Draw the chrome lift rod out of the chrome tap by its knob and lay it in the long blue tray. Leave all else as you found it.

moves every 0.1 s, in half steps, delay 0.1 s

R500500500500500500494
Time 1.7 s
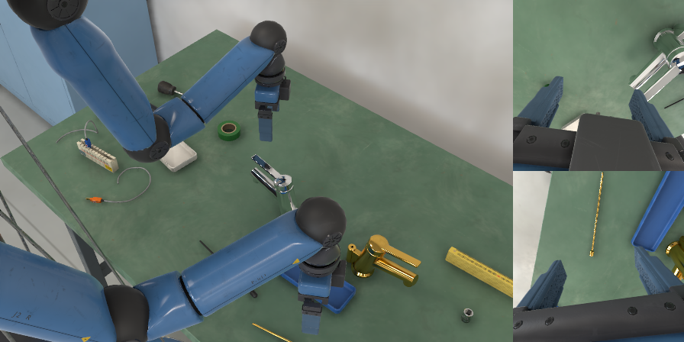C547 R519724382500600500517500599094e446679350 L501726501500600500483500402094e441689453

R499502510503504503500 L500498500501500498500
R499504523509510508484 L500494500503500497500
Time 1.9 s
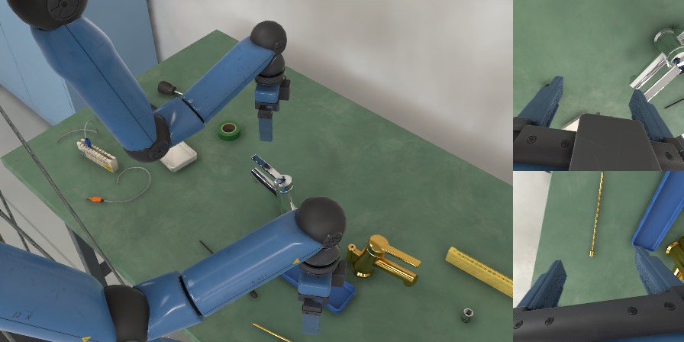C547 R519725382500600500518500598094e447679350 L501726501500600500483500402094e441689453

R497506537515516513500 L500492500504500495500
R496506550520520517486 L502488501505500494500
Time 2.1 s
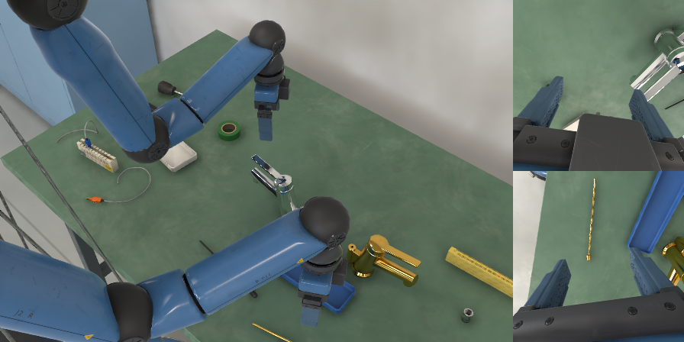C547 R518725385496600505522496597078e448679351 L501725501502600501483502402094e441689452

R497502558521524518500 L503484503507500492500
R497498561521524518490 L503480503506500490500
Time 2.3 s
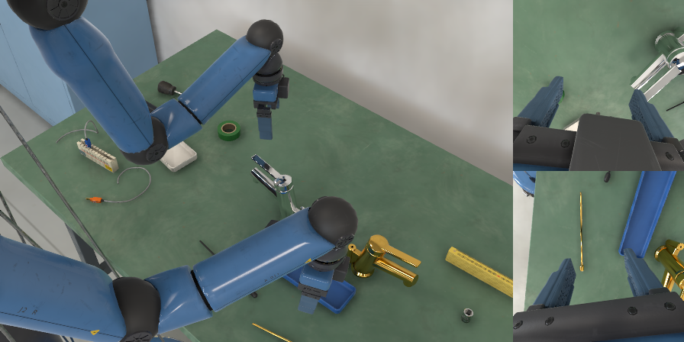C547 R518726391490599513531491595068e450677352 L501724502504600504483504402094e440690452

R497496561521524518500 L502476501506500490500
R497492561523524520490 L502472501507500492500
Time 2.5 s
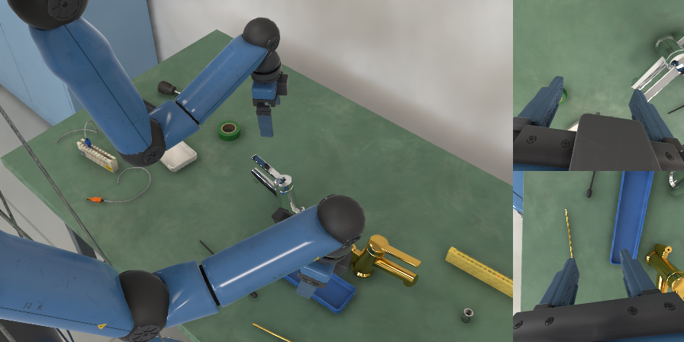C547 R518726398484596521540486590057e453675353 L501722502508599506483507402094e439690451

R499490562523524520500 L502470501507500492500
R499488562523524520489 L502468501508500491500
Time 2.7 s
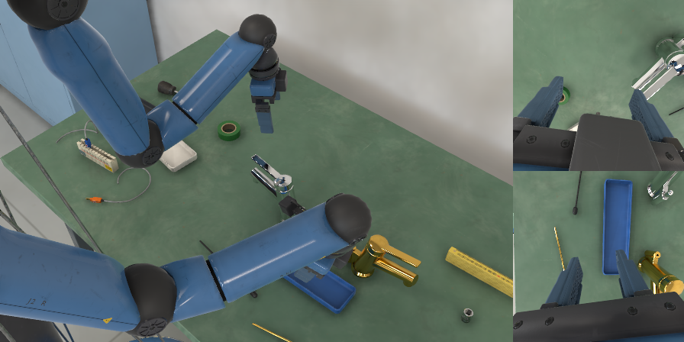C547 R517725405479593531550483585047e456672354 L502719502511599509483511402094e438690450

R500486561523524520500 L502466501508500491500
R500484561521524518496 L502464501508500491500
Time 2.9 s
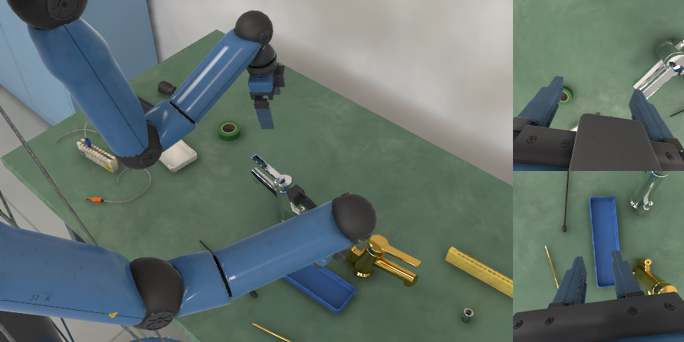C547 R517724412476588541559480578036e458670355 L502715502515598512484514402094e437690450

R500482561521524518500 L502464501508500491500
R500482561521524518500 L502464501505500491500
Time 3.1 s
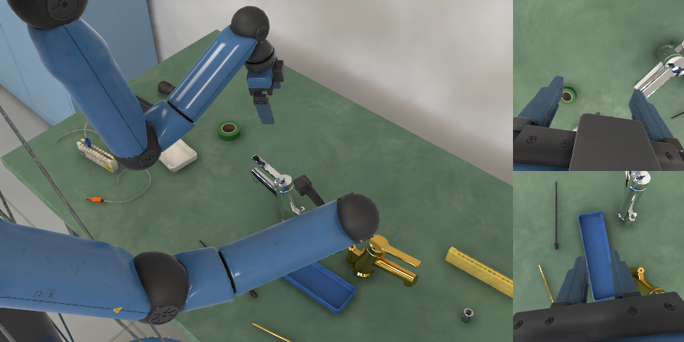C547 R517722419474583550567479571032e460668357 L502711502518597515484518403094e436690449

R503482558522524517500 L502462501505500491500
R502482555524524518500 L503462503507500492500
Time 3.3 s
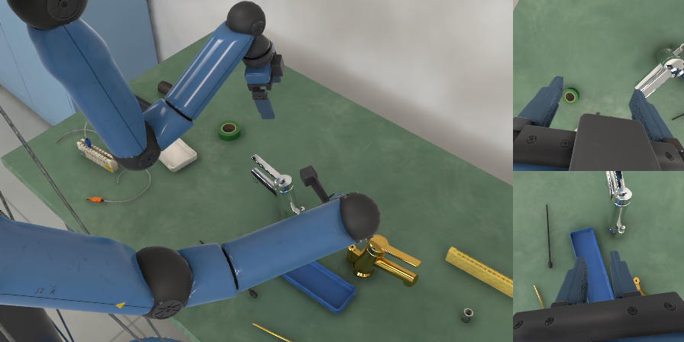C547 R518720426473576558575479563032e461667358 L502707503521596517485520403094e436691449

R501484554523526520500 L502466501507500492500
R502484552521526518500 L502466501505500494500
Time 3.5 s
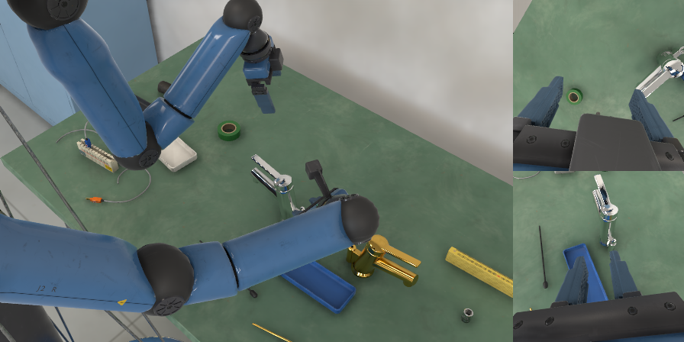C547 R518718432473569567582480553032e462666358 L503703503524595519486523404094e436690449

R502486549521524518500 L502468501505500494500
R502488547523524520500 L502470501505500494500
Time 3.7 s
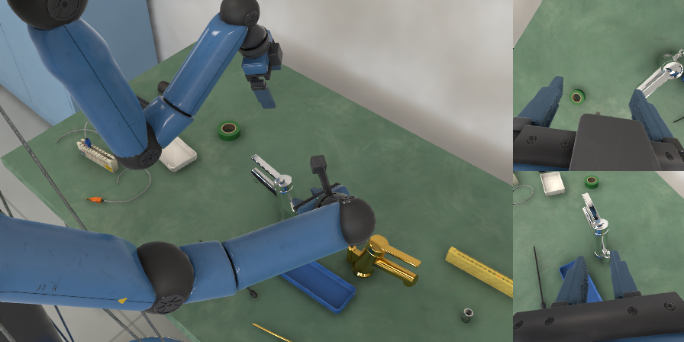C547 R518716437475561575588482544032e461666359 L503699503526594521486526404094e437690449

R502490544523524520500 L502472501504500495500
R501494541521524518500 L502474501504500495500
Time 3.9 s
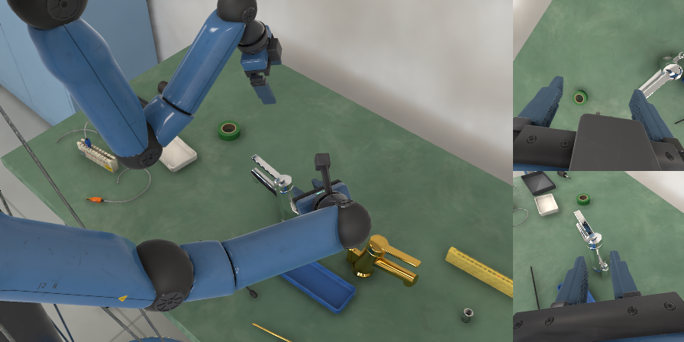C547 R518715443478553582593486534032e461666360 L503696503528593523487528405094e437690450

R503498537521524518500 L502478501504500495500
R504500532521524518500 L500482500503500497500
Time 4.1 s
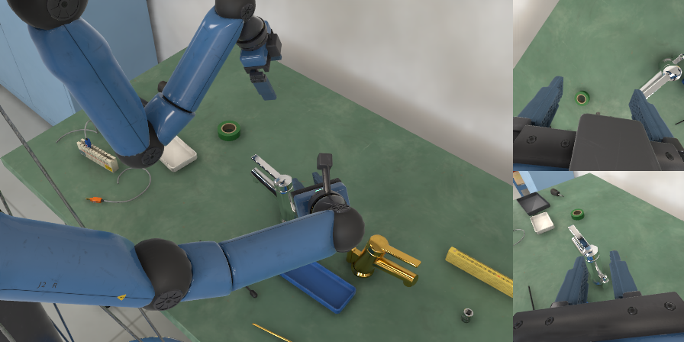C547 R518715447482545588596491525032e461666360 L503693503530592525487529405094e438690450

R502502525518522516500 L500486500503500497500
R500504518514516512500 L500490500
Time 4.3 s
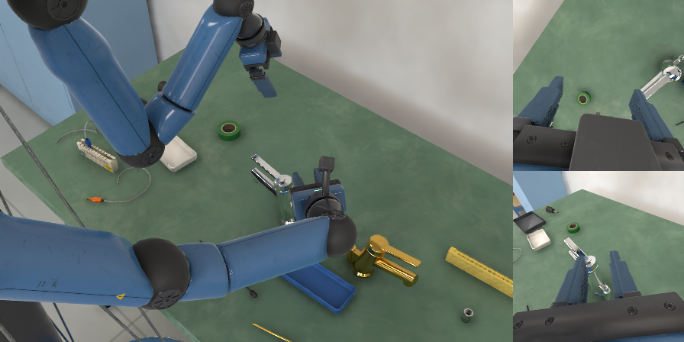C547 R519715451487537592599496515032e460667361 L503691503531592526488530406094e438690450

R499504510509510508500
hold
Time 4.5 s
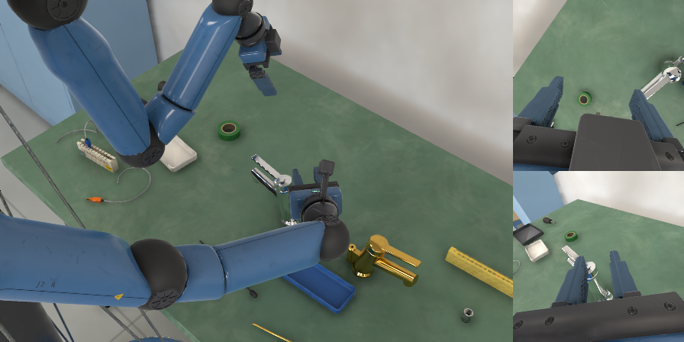C547 R519716452491532594599500510032e459667361 L503691503531591526488531406094e438690450

hold
hold
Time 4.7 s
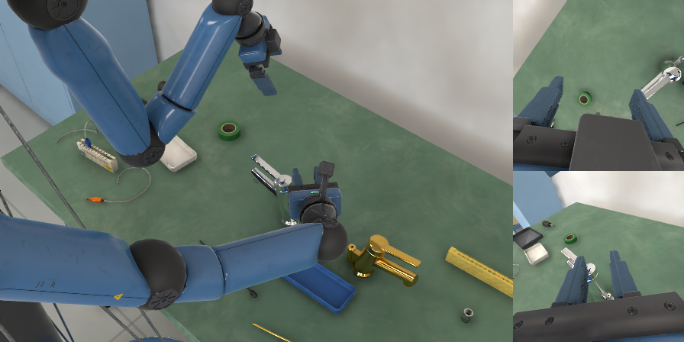C547 R519716452491531595600500509032e459668361 L503691503531591526488531406094e438690451

R500502500
R500508500e500508500 L500508500e500508500
R500520500e500522500 L500522500e500522500
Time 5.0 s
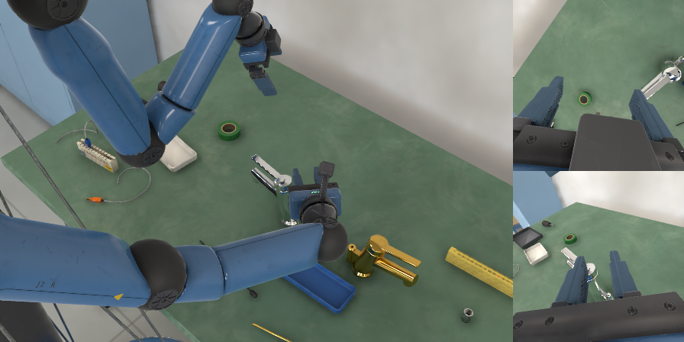C547 R519716452491531595600500509032e459667361 L503691503531591526488531406094e438690451

R500534500e500536500 L500534500e500536500
R501544498e504538501 L500544500e497542497
